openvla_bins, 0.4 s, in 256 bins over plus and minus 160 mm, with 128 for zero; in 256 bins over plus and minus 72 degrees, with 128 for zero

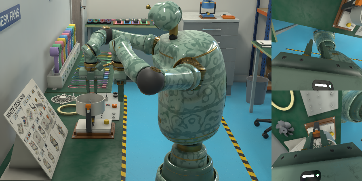R -210 10 1902, -1 94 34, 100 1 0, 23. L -60 26 1614, 0 94 34, 1 -34 94, 26. Base. Camera 807, 1 -94 -33

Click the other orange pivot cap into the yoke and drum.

128 132 130 128 128 128 0 128 128 128 128 128 128 61 128 128 128
